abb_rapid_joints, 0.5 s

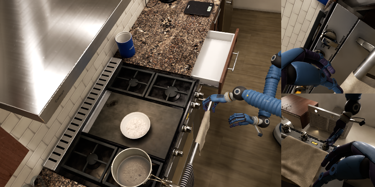R joints 21 22 -56 79 88 76 -57, 753 -164 626, 94 -26 -22, 18 -17 97, 37, tips 15 15 144, 23 67 142, 6 67 142, -11 68 137. L joints 85 5 -104 72 32 -40 53, 887 -231 828, 40 2 -92, -68 67 -28, 34, tips 15 -17 145, 23 -66 142, 6 -66 142, -11 -67 138. Torso joints 367. Camera 1418 565 2310, -9 -61 -79, -92 36 -17
T_ROB_R: MoveAbsJ [21.3,21.9,-56.3,78.5,88.1,75.6,-56.7], vmax, fine, tool0;
T_ROB_R: g_MoveTo 37.2;
T_ROB_R: Set_thumb [14.8,14.9,144.4];
T_ROB_R: Set_index [23.3,66.9,142.2];
T_ROB_R: Set_middle [5.8,67.2,142.2];
T_ROB_R: Set_ring [-10.9,67.8,137.5];
T_ROB_L: MoveAbsJ [85.1,5.2,-103.6,72.2,32.0,-40.4,53.4], vmax, fine, tool0;
T_ROB_L: g_MoveTo 34.0;
T_ROB_L: Set_thumb [14.9,-16.9,144.5];
T_ROB_L: Set_index [22.7,-65.9,142.1];
T_ROB_L: Set_middle [6.3,-66.0,141.9];
T_ROB_L: Set_ring [-10.7,-66.8,137.6];
Set_torso [366.5];

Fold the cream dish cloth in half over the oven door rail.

T_ROB_R: MoveAbsJ [21.2,21.8,-56.4,78.3,88.0,75.7,-56.6], vmax, fine, tool0;
T_ROB_R: g_MoveTo 36.9;
T_ROB_R: Set_thumb [14.9,14.9,144.4];
T_ROB_R: Set_index [23.3,67.0,142.2];
T_ROB_R: Set_middle [5.8,67.3,142.1];
T_ROB_R: Set_ring [-10.8,67.8,137.4];
T_ROB_L: MoveAbsJ [84.2,2.4,-105.9,67.2,34.7,-38.1,51.8], vmax, fine, tool0;
T_ROB_L: Set_thumb [15.0,-17.2,144.5];
T_ROB_L: Set_ring [-10.6,-66.3,137.6];
Set_torso [367.7];
